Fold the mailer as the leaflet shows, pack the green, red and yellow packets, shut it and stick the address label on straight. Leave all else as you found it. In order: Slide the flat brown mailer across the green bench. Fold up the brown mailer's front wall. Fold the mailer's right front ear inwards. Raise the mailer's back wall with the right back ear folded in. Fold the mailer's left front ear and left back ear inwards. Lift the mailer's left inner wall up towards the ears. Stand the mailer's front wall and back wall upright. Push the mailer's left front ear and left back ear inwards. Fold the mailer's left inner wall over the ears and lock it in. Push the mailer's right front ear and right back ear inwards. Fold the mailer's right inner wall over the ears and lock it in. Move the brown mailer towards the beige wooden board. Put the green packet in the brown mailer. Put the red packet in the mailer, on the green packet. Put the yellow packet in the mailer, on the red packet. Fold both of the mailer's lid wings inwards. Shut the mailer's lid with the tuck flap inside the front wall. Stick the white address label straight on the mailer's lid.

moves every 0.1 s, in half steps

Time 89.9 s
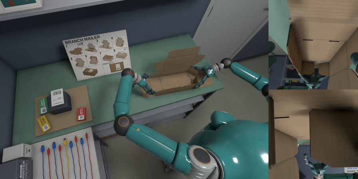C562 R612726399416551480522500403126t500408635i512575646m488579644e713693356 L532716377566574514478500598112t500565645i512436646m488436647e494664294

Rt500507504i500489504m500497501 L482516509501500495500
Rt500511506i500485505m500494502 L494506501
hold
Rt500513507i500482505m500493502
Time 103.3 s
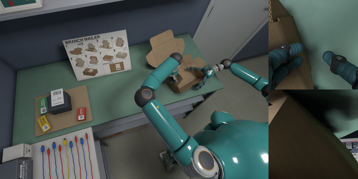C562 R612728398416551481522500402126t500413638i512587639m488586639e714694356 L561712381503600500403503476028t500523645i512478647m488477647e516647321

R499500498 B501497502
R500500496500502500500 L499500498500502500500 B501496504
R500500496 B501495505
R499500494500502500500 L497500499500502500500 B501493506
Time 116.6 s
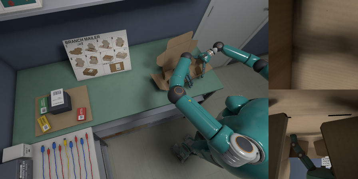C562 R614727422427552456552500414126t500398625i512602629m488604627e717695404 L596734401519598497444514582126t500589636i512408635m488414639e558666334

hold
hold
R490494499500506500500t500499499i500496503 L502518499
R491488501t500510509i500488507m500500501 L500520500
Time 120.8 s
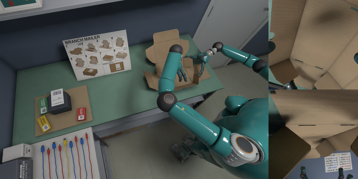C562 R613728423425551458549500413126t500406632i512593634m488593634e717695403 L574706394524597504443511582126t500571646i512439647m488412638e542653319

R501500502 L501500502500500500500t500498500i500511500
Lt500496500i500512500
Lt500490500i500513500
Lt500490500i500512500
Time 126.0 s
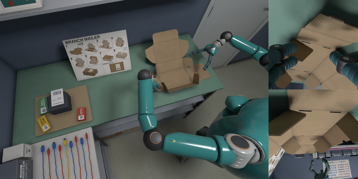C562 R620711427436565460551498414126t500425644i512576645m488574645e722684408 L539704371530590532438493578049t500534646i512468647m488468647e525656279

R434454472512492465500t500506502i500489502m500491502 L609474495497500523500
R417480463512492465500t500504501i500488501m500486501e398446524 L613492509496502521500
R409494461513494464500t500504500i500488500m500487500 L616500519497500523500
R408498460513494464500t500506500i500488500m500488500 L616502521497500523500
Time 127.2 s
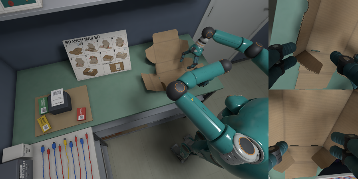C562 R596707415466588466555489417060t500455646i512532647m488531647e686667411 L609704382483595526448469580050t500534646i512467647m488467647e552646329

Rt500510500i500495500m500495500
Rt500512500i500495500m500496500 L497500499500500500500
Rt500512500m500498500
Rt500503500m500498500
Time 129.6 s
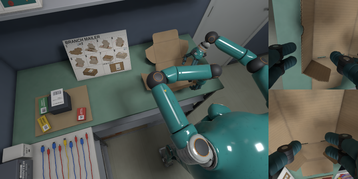C562 R594707412458588477529489405035t500474645i512525647m488526646e680667383 L597704376491595530472469591050t500534646i512467647m488467647e530646342

hold
hold
hold
R476554519500498500500 L500532512503498501500
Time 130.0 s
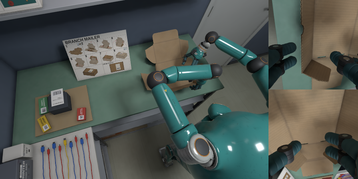C562 R594707413458588477530490405035t500474645i512525647m488526646e680667383 L598704376491595530472469591050t500534646i512467647m488467647e530646342

R457608537 L501566525507496500500
R463624527 L500586523505498501500
R479596512 L498578513
R494570501 L499562505497500499500
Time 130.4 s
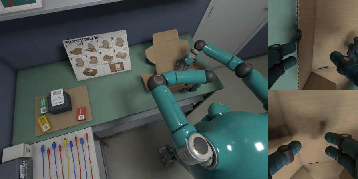C562 R588731417459588476530489405035t500474645i512525647m488526646e668676381 L597721380490594532471466590050t500534646i512467647m488467647e532655344

R500546500500500500500 L499542505493500497500
R500522500 L499520505
hold
L499502503
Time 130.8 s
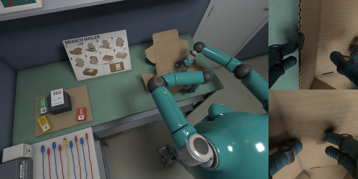C562 R588733418458588477531490405033t500475644i512526646m488526646e667678380 L597725381491595529471469590050t500534646i512467647m488467647e532659343

Rt500497501
Rt500497502
Rt500496502
L498496504
Rt500495502 L499494505
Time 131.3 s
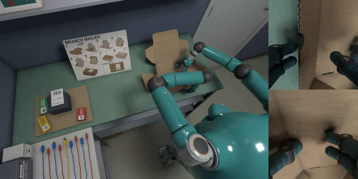C562 R588733418458588477531490405033t500475645i512526646m488526646e667678380 L597725381491595529471469590050t500534646i512467647m488467647e531659343

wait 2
Rt500494503
hold
R502520496t500493503 L496496509492500498500
R502520496 L491490524478500495500
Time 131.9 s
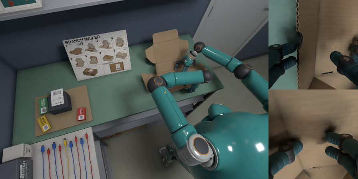C562 R588733418457588478531491405033t500476645i512526647m488526646e667679380 L597724381491596527471471591050t500534646i512467647m488467647e532658343

Rt500492502 L488486538469500491500
Rt500492502 L487486541470500490500
Rt500491502 L487492541476500491500
L487498541480500494500
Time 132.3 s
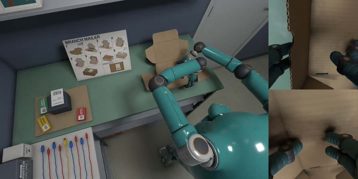C562 R588733418457588478531491405033t500475645i512525647m488526646e668679380 L595722389498600507469493595051t500534646i512466647m488466647e534658344

L489500532485500495500
Rt500491502 L494500518
Li500502500m500503499
Rt500490502 Li500503500
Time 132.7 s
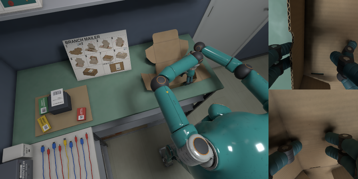C562 R588733417457588478531491405034t500475645i512525646m488526646e668679380 L594722392500600500470500595052t500534646i512465647m488465647e536659345

Rt500490503
Rt500490503 L481502507502500496500t500509500i500493500m500493500
Ri500501501 L453504512503500489500t500518500i500482500m500482500
Rt500489503 L437502515504498484500t500524500i500472499m500472499
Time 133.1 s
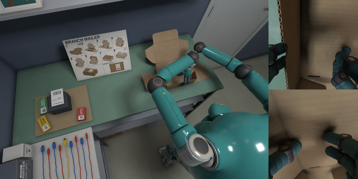C562 R588732417457588478531491405034t500474645i512525647m488526646e668679380 L588722393506600501469501595077t500546646i512453647m488452647e531660343

L438500517501498478500t500521500i500468497m500469497
L450500514499500475500t500515500i500475496m500475496
L461504509495500473500i500485496
Rt500489502i500502500 L467514503493498476500i500495498m500502501
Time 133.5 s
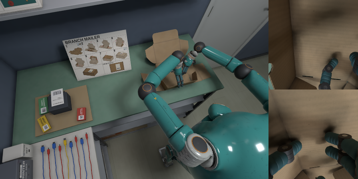C562 R588732417457588478531491405034t500474646i512525647m488526646e668679380 L579722395524597500469508595125t500565646i512422643m488423643e520664337

L474528499494498483500i500501500m500510503
Rt500488502 L485538498494500490500i500505502m500513504e488520488
L495542499495500496500i500510503m500513503
L499540498497500499500i500512503m500512502
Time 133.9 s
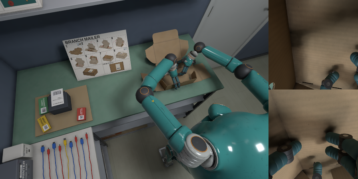C562 R588732417457588478531491405035t500474645i512526647m488526646e668679380 L577730394530595496469513594118t500565646i512428644m488433645e517669334

L501538495i500511503m500510502
L501530495i500510503
Rt500489502 L499522498500500500500i500509503
Rt500490502i500499500 L498520501t500499501i500509503m500504501
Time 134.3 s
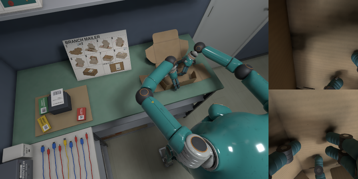C562 R588732417457588478531491405036t500473645i512526647m488526646e668679380 L577732392530595497469513594113t500567646i512433645m488440647e517671333

Lt500496502i500509503m500504501
Rt500491502 Li500508502
Lm500502500
Lt500498501i500505502
Rt500492503 Lt500499500i500503501m500499499
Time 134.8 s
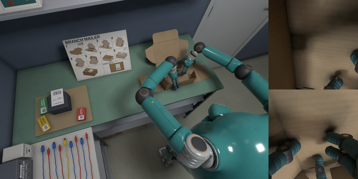C562 R588732417457588478531491405036t500473645i512526647m488526646e668679380 L577732392530595497469512594109t500566647i512436646m488443647e517671333

R503498493t500486502i500505500m500505500 Lt500500499i500502501
R506462480496502498500i500506500e533480508 Lt500501500m500498500
R514426480497504499500t500488501i500505500 Lm500498500
R525408494t500502499i500501500 Lt500502500i500503502
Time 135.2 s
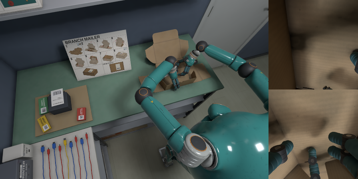C562 R589724414458588478529490405054t500460647i512531647m488530646e674675382 L577732393530595498469512594111t500565647i512434645m488441647e517671333

R533416504499500498500t500507499
R533418508t500508499 L498518501
R541436513492518498500t500505499 Lm500499500
R553462517480552498500
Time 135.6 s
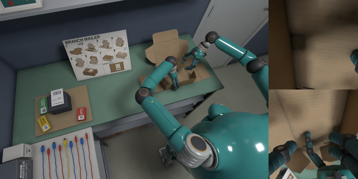C562 R597707415457588479524488404047t500467646i512531647m488530646e681667383 L577732393530595498469512594112t500566646i512432645m488440647e517671333

R562484526471576499500e578496490 Lt500503499i500505501
R564488532467584499500e579496487
R562490537463584501500e568498485
R560498545460584503500e560502483
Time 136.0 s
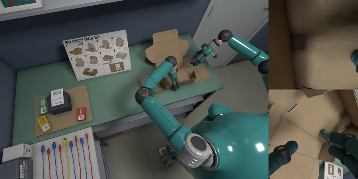C562 R610703421447584488467466412045t500468645i512531647m488530646e698667381 L577732393530595497469512594112t500566646i512434645m488440647e517671333

R553508561459582506500
R540530574459580509500
R527542584455578511500
R519548589454578513500
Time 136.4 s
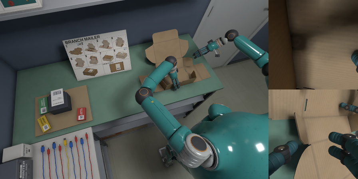C562 R619707436437578498430442460045t500468645i512531647m488530646e702670379 L577732393530595497469512594113t500567646i512434645m488440647e517671333

R505564579468554524500
R486584555498514539500
R477590535517492544500
R484560519515492528500
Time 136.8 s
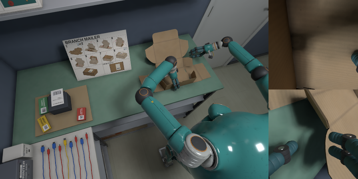C562 R618721449420560504441422479045t500468645i512531647m488530646e693683378 L577732393530595497469512594113t500567646i512434645m488440647e517671333

R492524507
hold
hold
R501506502500500500500
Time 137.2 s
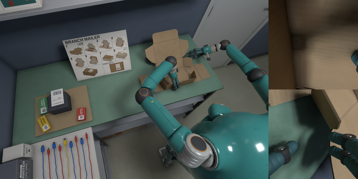C562 R617724449417556504445420476045t500468645i512531647m488530646e691685377 L577732393530595497469512594113t500567646i512434645m488440647e517671333

R499504503
R477502497499496503500
R445500486498488508500
R425502480497486511500
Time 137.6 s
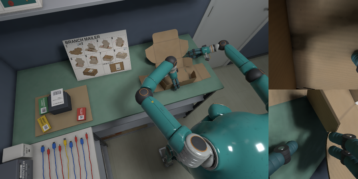C562 R612724448416553501448419474045t500468645i512531647m488530646e687685378 L577732393530595497469512594113t500567646i512434645m488440647e517671333

R419502479495486508500
R424504478496490505500
R429500480
R457496475512492500500
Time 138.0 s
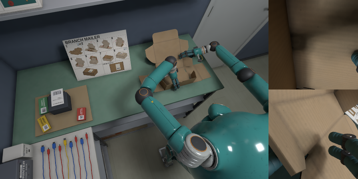C562 R595724442413550494454416472045t500468645i512531647m488530646e676686378 L577732393530595497469512594113t500567646i512434645m488440647e517671333

R487486466533476501500
R508484467544468506500
R511488472540466508500
R512494477536466509500t500501500
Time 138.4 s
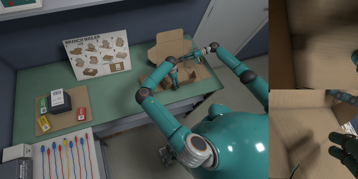C562 R595721435414549489465426442046t500467646i512531647m488530646e682689377 L577732393530595498469512594113t500567646i512434645m488440647e517671333

R513496478535466512500
R514498477535468512500t500502500
R514500477533468513500
R517502478533468513500
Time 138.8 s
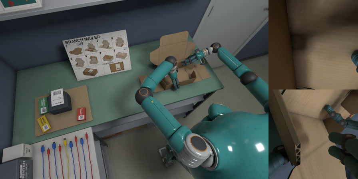C562 R598720430413546480488443419047t500467646i512531647m488530646e684691376 L577732393530595498469512594113t500567646i512434645m488440647e517671333

R515506479533468513500
R511506484525478511500t500504499
R505504492510490505500
R502504499
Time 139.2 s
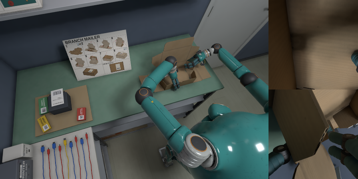C562 R600720426414543474506458409047t500467646i512531647m488530646e685693375 L577732393530595498469512594113t500567646i512434645m488440647e517671333

Rt500504499
R501502502499500498500t500503499i500501500m500501500
R505500497501498497500t500494500i500510500m500510501
R510498489502494496500t500483500i500518500m500518501
